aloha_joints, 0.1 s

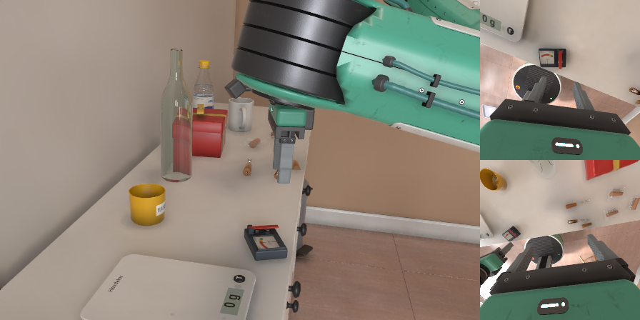R joints 129 55 -112 99 -67 97 -139, 557 -339 304, 0 0 -100, 0 -100 0, 110. L joints 104 8 -98 98 -78 82 -79, 495 -80 141, 0 0 -100, 23 -97 0, 55. Torso joints 550. Camera 442 701 441, 15 -93 -35, -98 -18 5
[1.806, 0.142, -1.719, 1.714, -1.361, 1.429, -1.370, 0.50, 2.258, 0.952, -1.961, 1.726, -1.166, 1.695, -2.419, 1.00, 0.550]

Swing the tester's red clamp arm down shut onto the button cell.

done
